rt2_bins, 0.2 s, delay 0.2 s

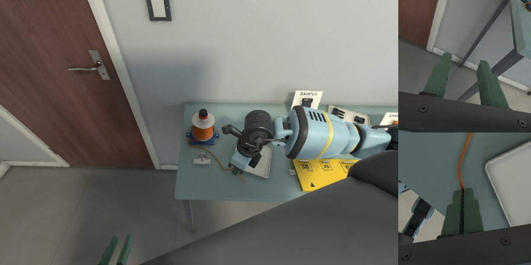R 398 -240 780, -2 13 -99, 57 -81 -12, 2. L 327 150 750, 86 -33 -40, -28 -94 19, 34. Base. Head -20 50. Camera 178 -26 1324, 60 -22 -77, -35 -94 0

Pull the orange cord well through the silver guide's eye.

0 149 127 133 153 136 93 254 148 99 136 118 149 116 190 128 128 128 128 128
